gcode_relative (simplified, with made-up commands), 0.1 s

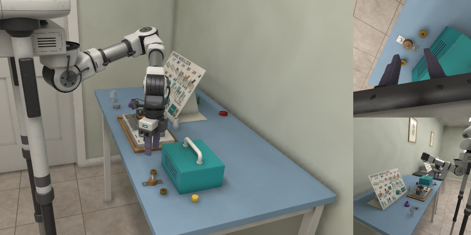R 448 -300 967, 0 1 -100, 83 56 0, 44. Base. Camera 13 -1093 1490, 50 76 -41, 85 -52 7

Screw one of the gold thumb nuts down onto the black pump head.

G91 G1 X0.7 Y-17.3 Z-15.0 A0.0 B0.1 C7.6 S43.9
